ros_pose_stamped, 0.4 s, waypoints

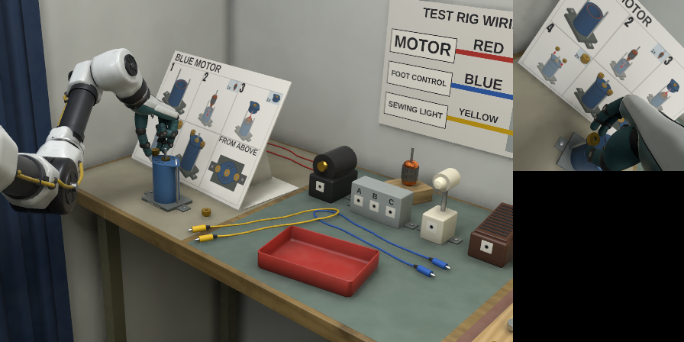R 671 -271 978, 0 1 -100, 80 -60 -1, 22, tips 15 29 124, 24 66 125, 6 65 125, -10 40 62, -21 39 56. Base. Camera -661 -599 1477, 92 7 -38, 9 -100 2
pose: {position: {x: 0.6708, y: -0.2706, z: 0.9778}, orientation: {x: -0.895, y: -0.446, z: -0.001, w: 0.005}}
gripper: {position: 0.0218}
thumb: {thumb_x: 0.0154, thumb_y: 0.0286, thumb_z: 0.1241}
index: {index_x: 0.0239, index_y: 0.0658, index_z: 0.1255}
middle: {middle_x: 0.0058, middle_y: 0.0650, middle_z: 0.1248}
ring: {ring_x: -0.0098, ring_y: 0.0399, ring_z: 0.0617}
little: {little_x: -0.0213, little_y: 0.0389, little_z: 0.0560}
base: {forward: 0.0000, left: 0.0000, turn_left: 0.000}

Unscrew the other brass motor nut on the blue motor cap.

pose: {position: {x: 0.6711, y: -0.2702, z: 0.9783}, orientation: {x: -0.992, y: -0.128, z: -0.001, w: 0.000}}
gripper: {position: 0.0119}
thumb: {thumb_x: 0.0154, thumb_y: 0.0314, thumb_z: 0.1242}
index: {index_x: 0.0239, index_y: 0.0577, index_z: 0.1256}
middle: {middle_x: 0.0063, middle_y: 0.0594, middle_z: 0.1249}
ring: {ring_x: -0.0098, ring_y: 0.0398, ring_z: 0.0664}
little: {little_x: -0.0214, little_y: 0.0392, little_z: 0.0598}
